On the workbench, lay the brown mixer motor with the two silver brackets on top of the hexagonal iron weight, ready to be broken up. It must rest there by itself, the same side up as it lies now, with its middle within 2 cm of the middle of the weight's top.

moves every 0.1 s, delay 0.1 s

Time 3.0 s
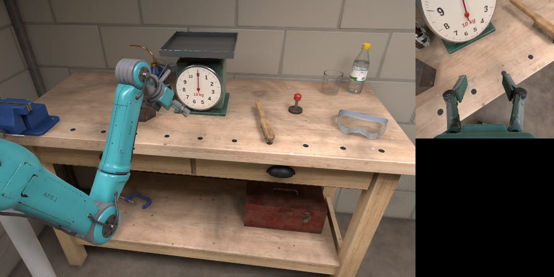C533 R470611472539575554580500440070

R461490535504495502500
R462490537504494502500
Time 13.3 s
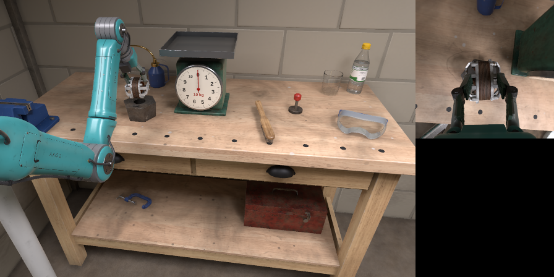C533 R431600510510586550599487504050

R499510498
R499509498
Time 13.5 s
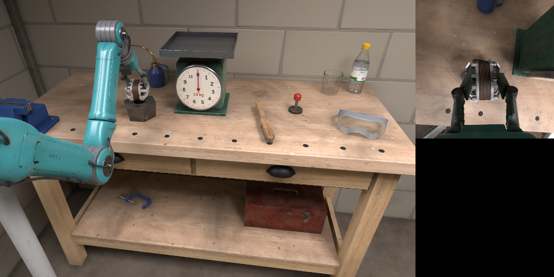C533 R431603510510586550599487504050

R500506498
R500503498
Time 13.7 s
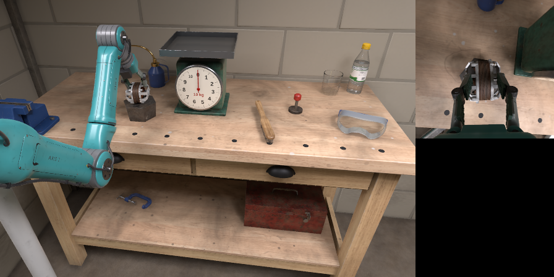C533 R431606510510586550599487504050

R500500498
hold
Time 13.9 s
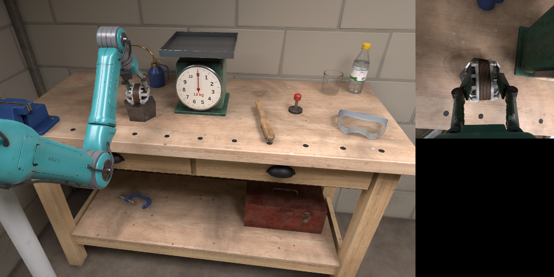C533 R431607510510586551599486504050

hold
hold
hold
R500500498
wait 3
R500498499500500500500
hold
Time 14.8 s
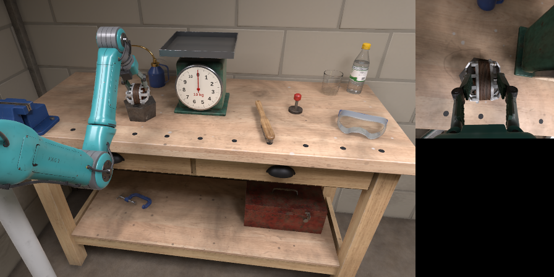C533 R431607510510586551599486504050

hold
hold
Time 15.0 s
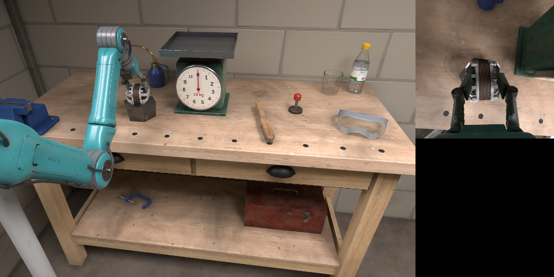C533 R431607510510586550599486504050

R500498498501500500511
hold
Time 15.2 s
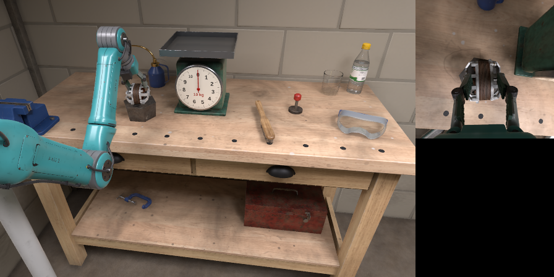C533 R431607510510586551599486504050

hold
hold
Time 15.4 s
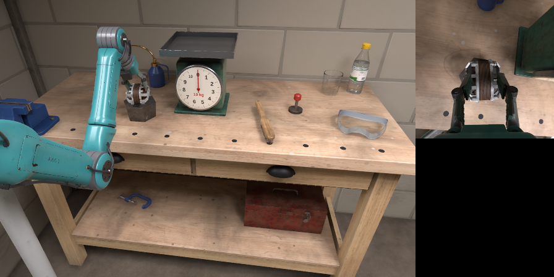C533 R431607510510585551599486504050

hold
R499499499
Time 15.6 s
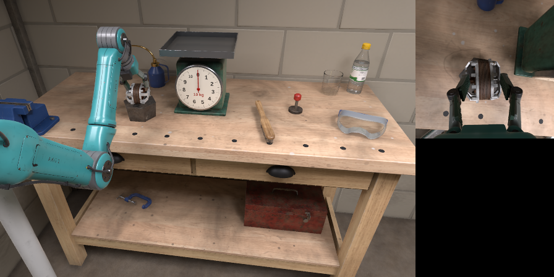C533 R431607510510585551599486504061

hold
R499497498
R499494495501500500519
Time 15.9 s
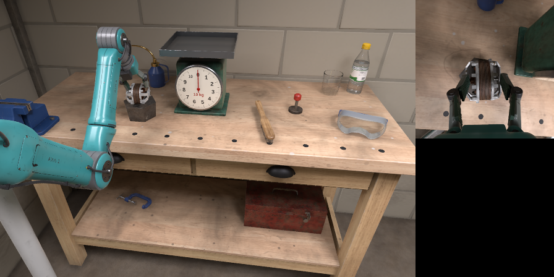C533 R431607510510585551599487504061

R498488492503499500500
R498482489505499500500
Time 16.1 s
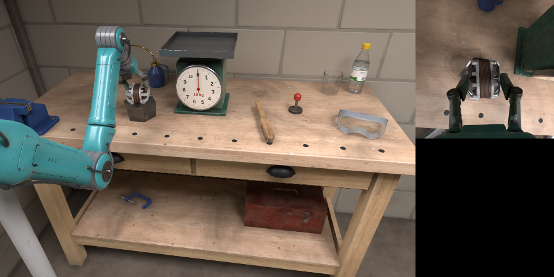C533 R431605509510585552599487504061

R497475485507499500500
R496469482508499500500
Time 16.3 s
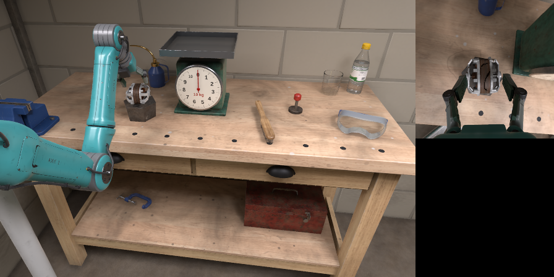C533 R431601506509582556599486504078

R496469482508499500500
R497473485508499500500
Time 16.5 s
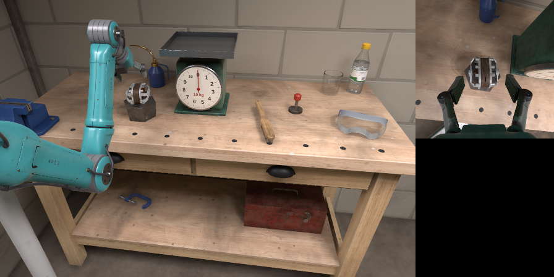C533 R430594502509579561599486504080

R498480489506499500500
R498487492503499500500
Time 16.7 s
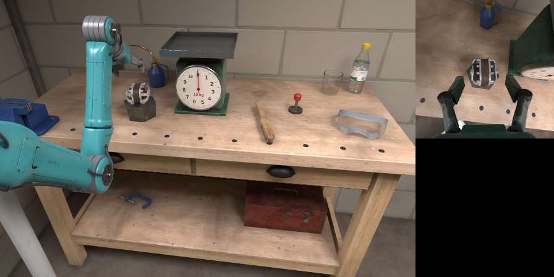C533 R429589499508575566599486504080

R499493495
R499496498501500501500
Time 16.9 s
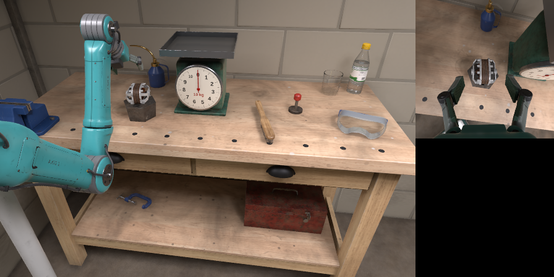C533 R429587498508574567599486504080

hold
R500499499500500500500
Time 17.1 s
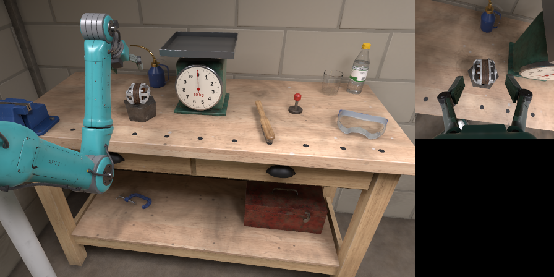C533 R429586498507573568599487504080

hold
hold
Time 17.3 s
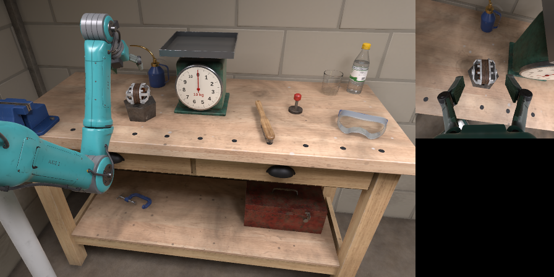C533 R429587498507574567599486504080

hold
hold
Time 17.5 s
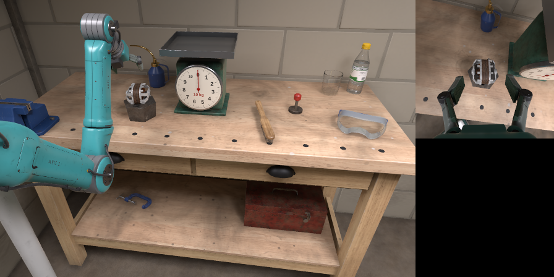C533 R429587498507574567599486504080

hold
hold
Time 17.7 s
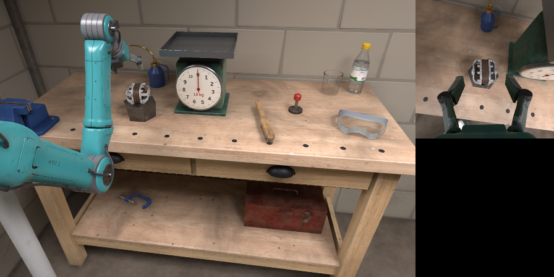C533 R429587498507574567599486504080

hold
hold
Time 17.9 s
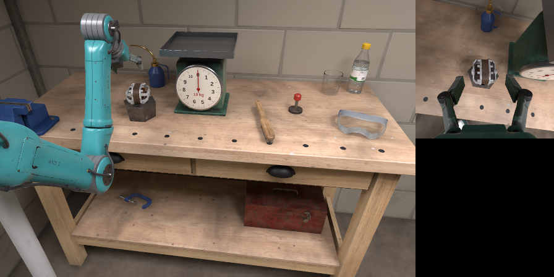C533 R429587498507574567599486504080

done
